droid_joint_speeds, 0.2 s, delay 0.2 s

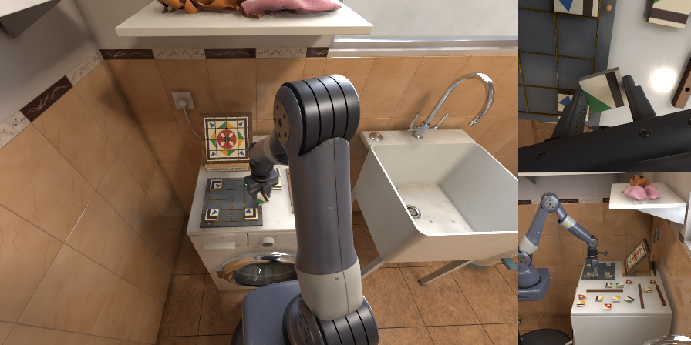R joints -12 39 96 -1 45 -7, 472 86 61, 0 -1 -100, 33 -94 1, 44. Torso joints 538. Base. Camera 19 145 711, 66 -7 -75, -11 -99 0

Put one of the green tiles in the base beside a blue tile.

[-0.31, 0.46, -0.92, -0.04, 0.46, -1.51, 0.64, 0.000, 0.000, 0.000, 0.00]
